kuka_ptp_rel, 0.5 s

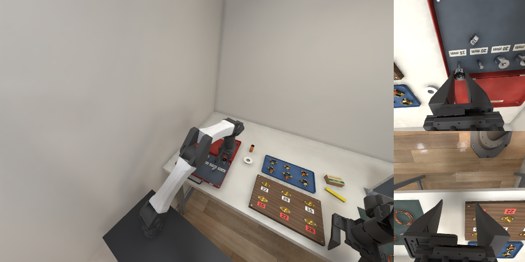R joints 0 26 94 59 91 1, 397 -302 76, 1 -1 -100, 1 100 -1, 75. L joints 8 55 49 70 91 14, 529 229 62, 12 1 -99, -11 99 -1, 24. Camera 22 51 713, 62 46 -64, 60 -80 0

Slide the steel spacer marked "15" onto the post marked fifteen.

L: PTP_REL {A1 0.05, A2 0.00, A3 1.36, A4 -1.50, A5 0.00, A6 0.09}
L: GRIP(21.7)
